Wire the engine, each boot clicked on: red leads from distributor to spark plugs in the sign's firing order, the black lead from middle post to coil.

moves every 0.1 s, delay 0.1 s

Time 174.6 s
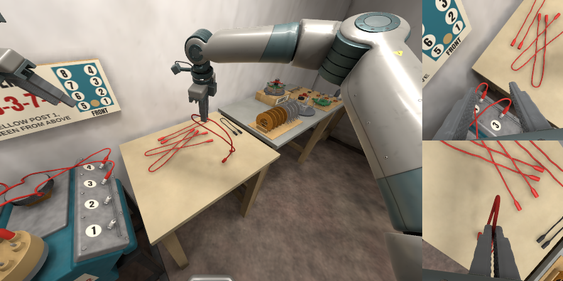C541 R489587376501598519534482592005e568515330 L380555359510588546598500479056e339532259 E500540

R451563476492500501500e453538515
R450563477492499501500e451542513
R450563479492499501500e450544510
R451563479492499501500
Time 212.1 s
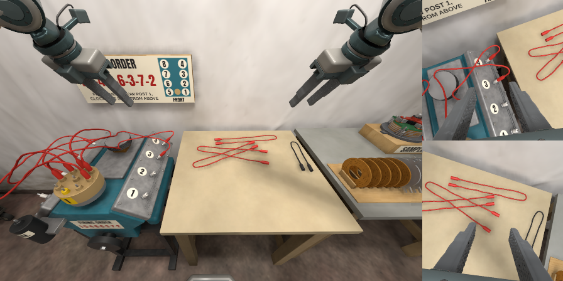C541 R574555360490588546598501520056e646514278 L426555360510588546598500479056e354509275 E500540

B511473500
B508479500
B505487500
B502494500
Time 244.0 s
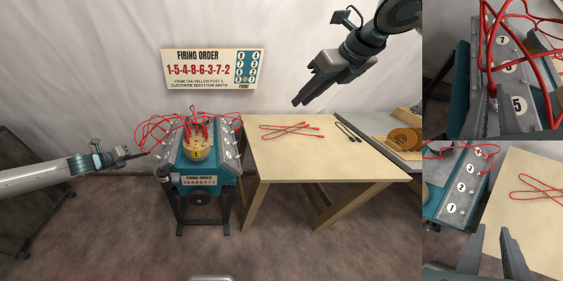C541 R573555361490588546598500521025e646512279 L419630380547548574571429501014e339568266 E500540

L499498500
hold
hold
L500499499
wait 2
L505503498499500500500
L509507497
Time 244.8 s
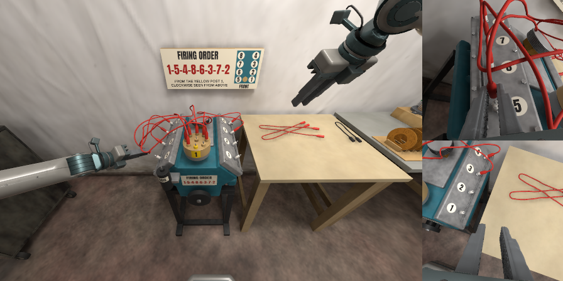C541 R573555361490588546598500521025e646512279 L419630380547548574571429501014e339568266 E500540

R500500499 L512510497
L512510498499500500500
L512510499
L512510500
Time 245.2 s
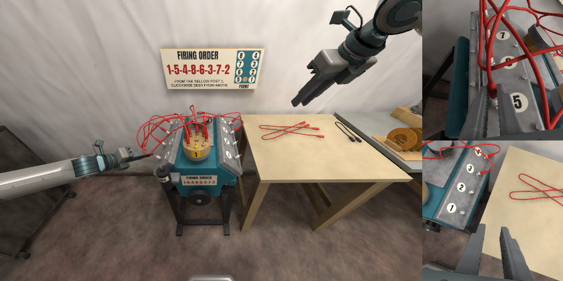C541 R573555361490588546598500521025e646512279 L423634379547549573571429501014e340571268 E500540

L512511499500501500500
L512511499499501500500
L515514497498503500500
R500499499 L518517497496504500500
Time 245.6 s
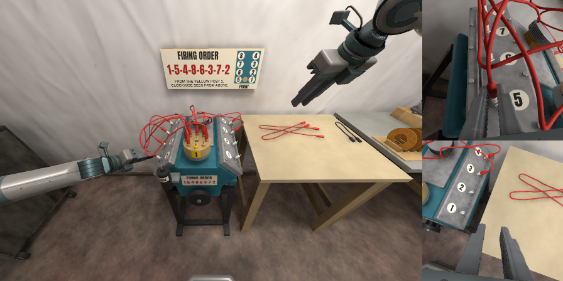C541 R573555361490588546598500521025e646512279 L425636380547549574571429501014e341574270 E500540

L520518496
L517516496
L511510497497502500500
L504504497498501500500
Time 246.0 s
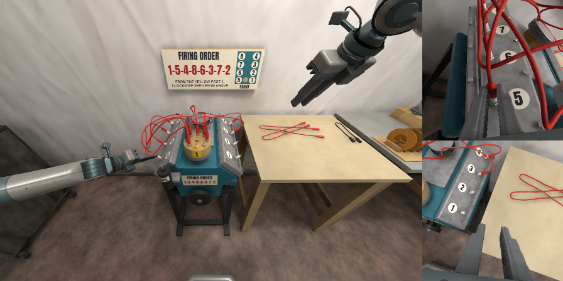C540 R573555361490588546598500521025e646512280 L427637381548548574571429501014e342575272 E500540

L500500498499500500500
L499498498
L499497499
hold
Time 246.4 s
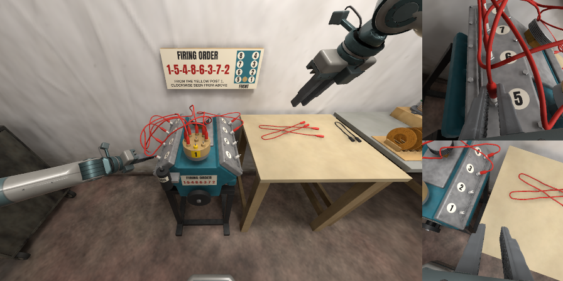C541 R573555361490588546598500521025e646512279 L425637379547549573571429502014e341574269 E500540

hold
hold
L501497499501500500511
hold
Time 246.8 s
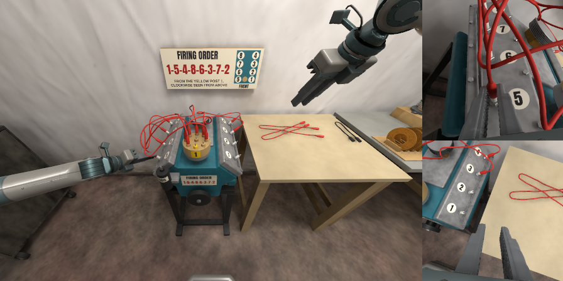C541 R573555361490588546598500521025e646512279 L425637379547549573571429502014e341574270 E500540

hold
L500500499500500500500
L499499498
L495494491e496491494
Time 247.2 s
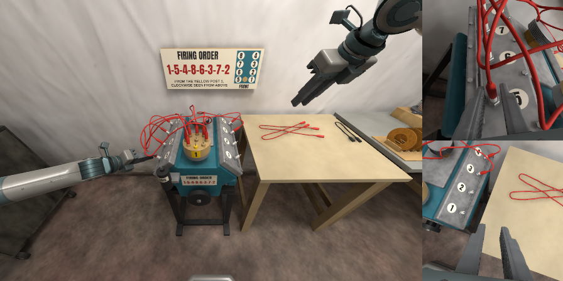C541 R573555361490588546598500521025e646512279 L425636380547549573571429501025e341574269 E500540

L489486482e492483485
L483475472e487476472
L479465465
L477453462
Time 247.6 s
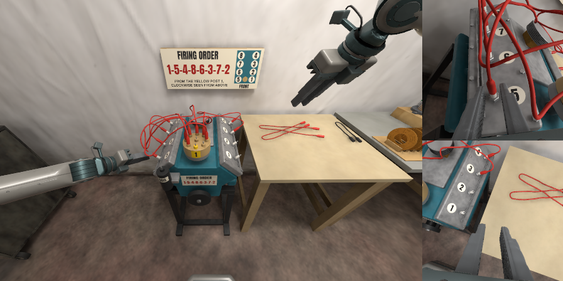C541 R573555361490588546598500521025e646512279 L421630373547549573571429502025e338568262 E500540

L477443463
L482437468499501501500
L487436473498502503500
L495435479495504506500
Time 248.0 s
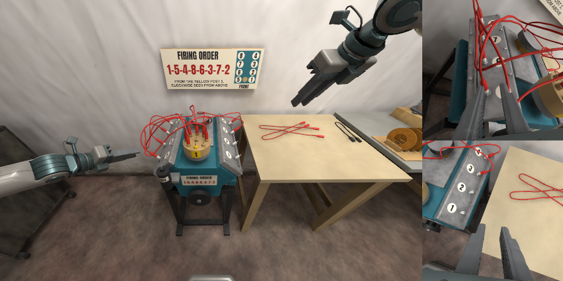C541 R573555361490588546598500521025e646512279 L414615364547549573571430502025e334560250 E500540

R501500499500500500531 L502432483492507511531
L509429487488510517500
L515427490486513523500
L519427493486515529500e516462566
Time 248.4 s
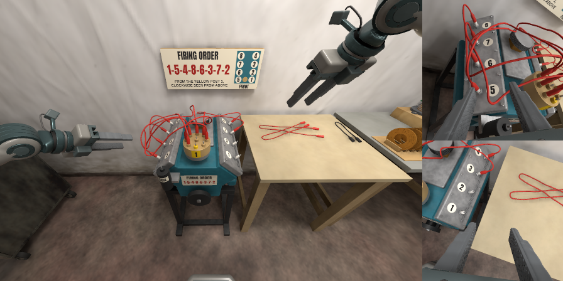C541 R573555361490588546598500521056e646512279 L415591359543564564582442502056e334554249 E500540

L521427496488517533500e525449577
R501499499 L520428499491517535500
L519431501494516536500
L517438502497514533500
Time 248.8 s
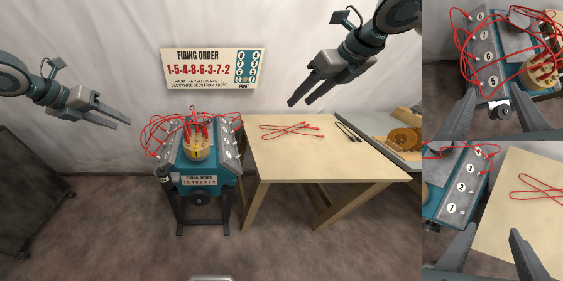C541 R573555361490588546598500521056e646512279 L420572359530581550595469493056e339543265 E500540

L515446503499512528500
L510460503500509520500
L506476501501505512500
L502489500
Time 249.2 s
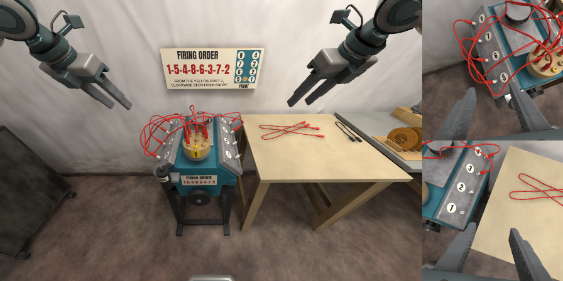C541 R573555361490588546598500521056e645512279 L424556360511588546598498480056e351525283 E500540

hold
hold
hold
hold
B503499497
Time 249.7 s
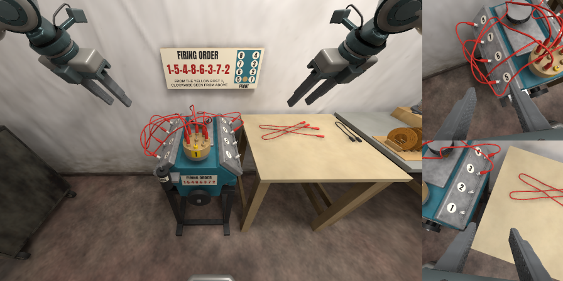C541 R573555361490588546598500521056e646512279 L425555360509588547598500480056e352524284 E500540

B512497488
B523494477
B534491466
B543489457
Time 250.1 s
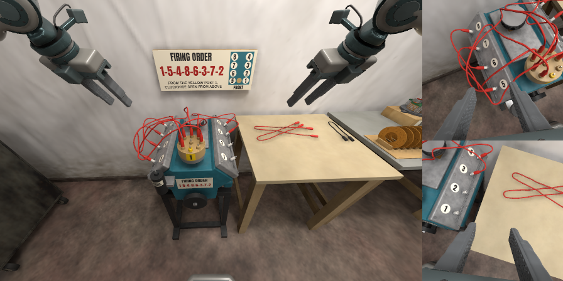C540 R573555362490588546598500521056e646512281 L425555361510588547598500480056e353524286 E500540

B550487450
B553485447
B554485446
B551486448
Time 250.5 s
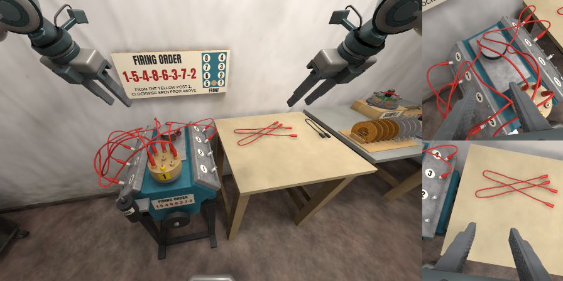C541 R573555361490588546598500521056e644512279 L425555360510588546598500480056e350524278 E500540

B546487452
B539489460
B530492469
B519495480
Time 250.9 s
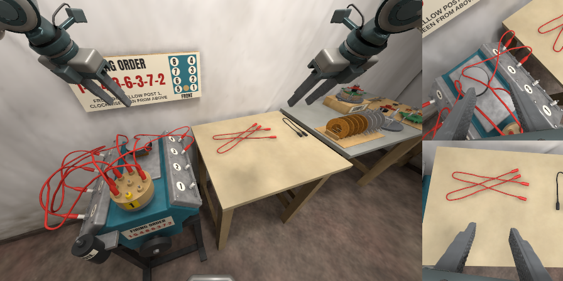C541 R573555360490588546598501521056e645512277 L424555359509588546598500480056e351524283 E500540

hold
hold
hold
hold
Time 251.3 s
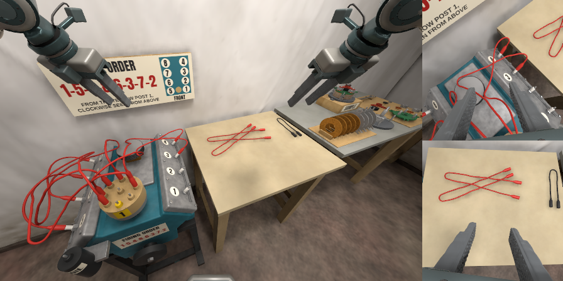C541 R573555360490588546598500521056e646512278 L424554359509588547598500480056e351524284 E500540

hold
hold
hold
hold
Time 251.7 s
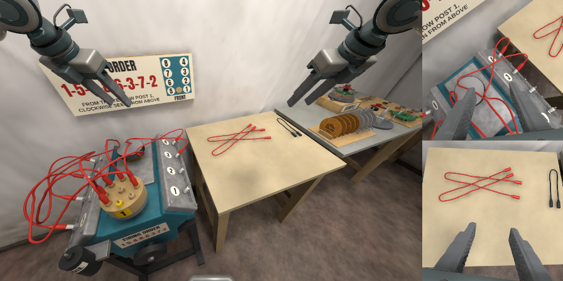C541 R573555361490588546598500521056e645512278 L425555360509588546598500480056e352524284 E500540

hold
hold
hold
R498501500500501500461
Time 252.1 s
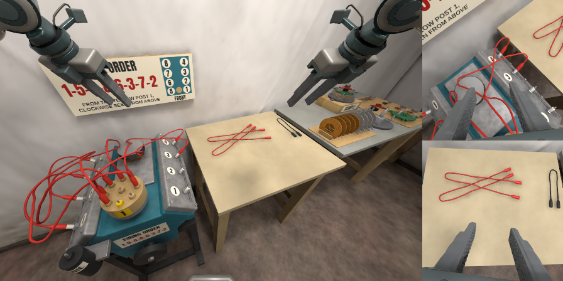C541 R573555361490588546598500521056e646512279 L425555360510588547598500480056e352524284 E500540

R488507506500505500500
R475516512499510500500
R459526522498516500500
R447534528497521500500e444478556
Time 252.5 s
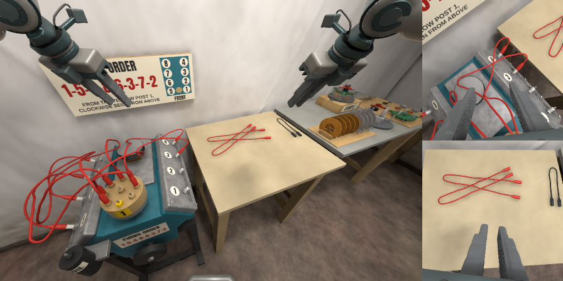C541 R568558363493588546599500515017e643511282 L425555360509588547598500480056e351524284 E500540

R440539532497524500500e432479563
R437541533498525500500e424483564
R437542533498525500500e419491563
R437542532498525500500e415499561
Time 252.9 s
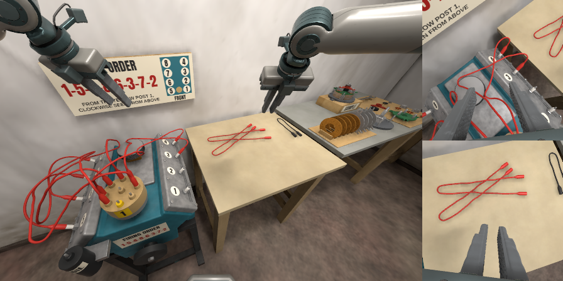C541 R548571374506590543599500487017e619503304 L425555360509588547598500480056e352524284 E500540

R436542532498525501500e413507557
R436542532498525501500e411514552
R436543532498525502500e411521547
R437545531497524502500e412529542
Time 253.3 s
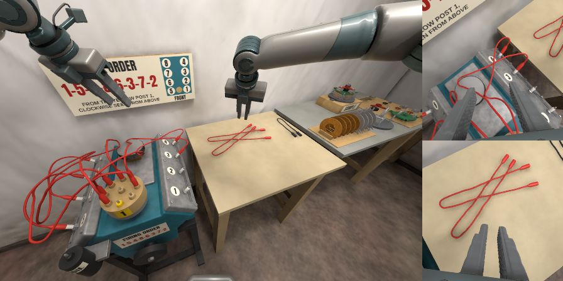C541 R531583384515591537593499463017e598504317 L425555360509588547598500480056e352524284 E500540

R441551528495523504500e419540538
R446558525492521506500e429550533
R455566519488517510500e447560529
R465572513485513513500e464566525
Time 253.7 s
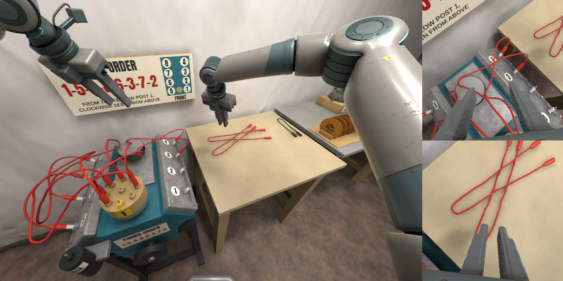C541 R511602393519595524580499440017e568519332 L425555360510588547598500480056e352524284 E500540

R476571506484508515500e482566520
R486566501484505515500e494562515
R493555498487502513500
R496543496489501511500
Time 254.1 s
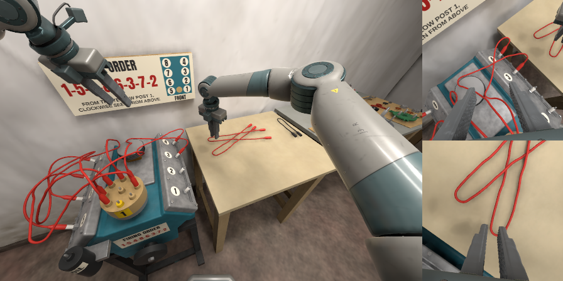C541 R504623395506600506575499434017e564537337 L425555359510588547598500480056e352524283 E500540

R499528497
hold
R500505498499500502500
R501500499
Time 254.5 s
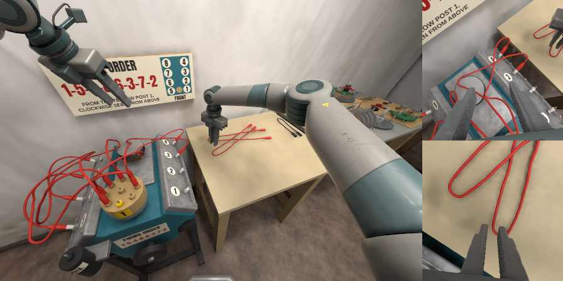C541 R503631394501600500575500434017e565544338 L425555359510588547598500480056e352524283 E500540

hold
R501499499
hold
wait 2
L502499498
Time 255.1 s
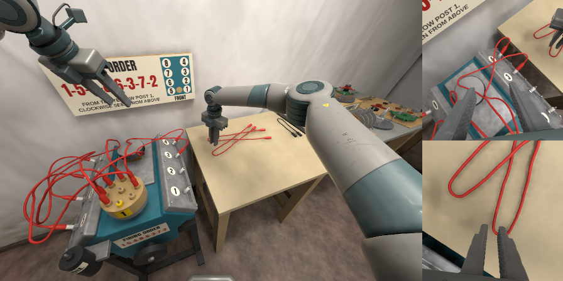C541 R503631394500600500575500434017e565545338 L425555359510588547598500480056e352524283 E500540

hold
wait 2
R503509498
R505520498
R506529497
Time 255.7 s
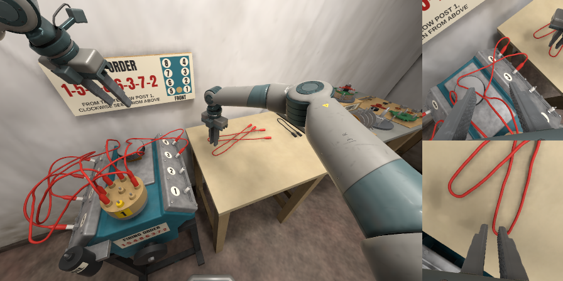C541 R504633394500600500575500434017e566546338 L425555359510588547598500480056e352524284 E500540

R504530498
R502526498
R501521499e493512501
R501514499e494509501
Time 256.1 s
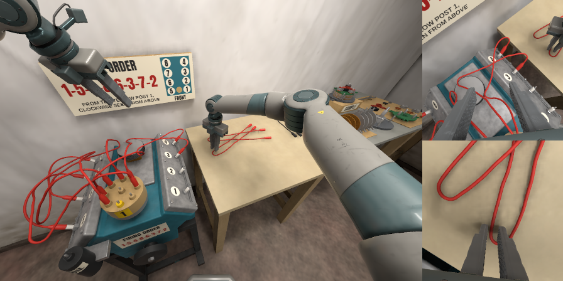C541 R505641394500600500575500434017e566550338 L425555359510588547598500480056e352524283 E500540

R501508499
R501504499
R501502499500500500483
hold
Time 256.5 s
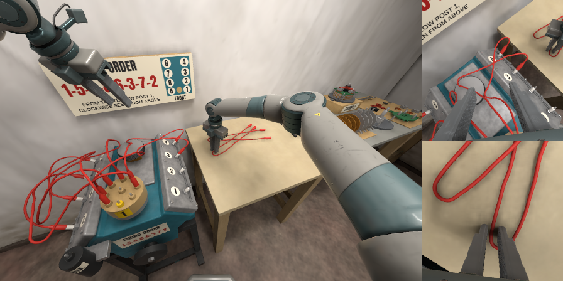C541 R505644394500600500575500434012e565552338 L425555359510588547598500480056e352524283 E500540

hold
hold
R501497499
R501485499
R501468499501500500500
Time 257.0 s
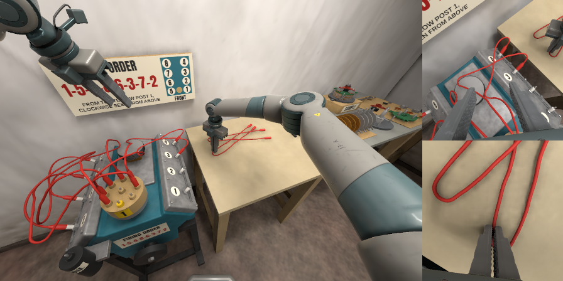C541 R505644394500600500575500434005e565552338 L425555359510588547598500480056e352524283 E500540

R500448499502500500500
R500434498503500500500e505461496
R499424498504499500500e505456494
R500420499505500500500e504452492
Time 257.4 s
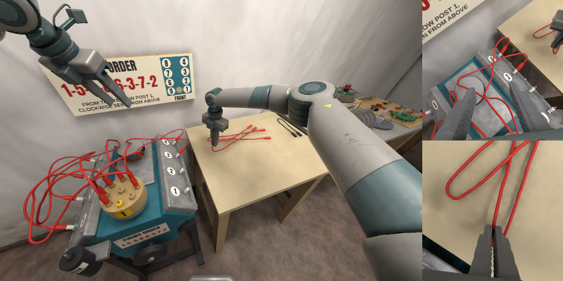C541 R504626394500600503575502434005e568541337 L425555359510588547598500480056e352524283 E500540

R500418499506500500500e505453490
R500417499506500500500e504453488
R499417498507499500500e502454487
R500416498507499500500e501455485
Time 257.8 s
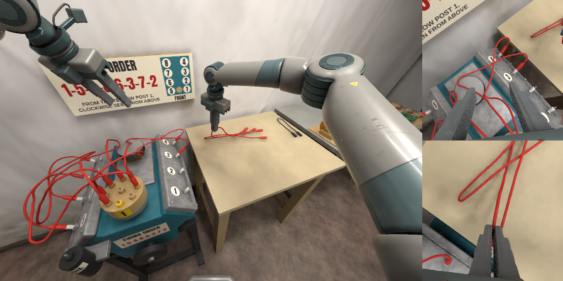C541 R504601394500600509575506434005e570525334 L425555359510588547598500480056e352524283 E500540

R500417499508499500500e500456484
R501416499509500500500e500458483
R501417499509500500500e498459482
R501417498509499500500e497460480
